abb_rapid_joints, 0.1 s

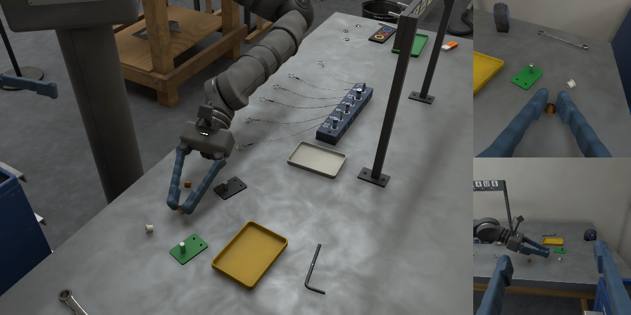R joints 34 59 -58 136 13 -18 -134, 466 -38 1050, 56 82 -7, 82 -55 15, 124. L joints 29 60 -50 111 -152 29 21, 611 229 888, 76 -46 -46, -51 -86 0, 13. Camera 1202 269 1486, -76 9 -64, 13 99 -2
T_ROB_R: MoveAbsJ [34.2,58.6,-57.6,135.9,13.2,-17.8,-133.9], vmax, fine, tool0;
T_ROB_R: g_MoveTo 124.0;
T_ROB_L: MoveAbsJ [29.4,59.6,-49.9,111.0,-152.5,28.8,20.7], vmax, fine, tool0;
T_ROB_L: g_MoveTo 13.4;

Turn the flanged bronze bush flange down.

T_ROB_R: MoveAbsJ [34.1,58.6,-57.6,135.9,13.2,-17.9,-133.9], vmax, fine, tool0;
T_ROB_L: MoveAbsJ [26.3,59.1,-47.4,110.8,-152.8,27.3,20.1], vmax, fine, tool0;
T_ROB_L: g_MoveTo 12.2;
